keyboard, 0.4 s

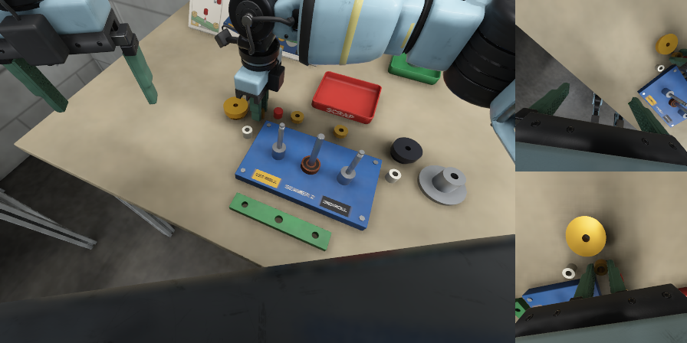R 4 379 378, 1 100 0, 42 0 91, 23. L -205 218 242, 0 100 0, 99 0 13, 110. Camera 403, 0 86 50, 100 0 0

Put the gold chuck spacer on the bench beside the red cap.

R> d1 f7 z18
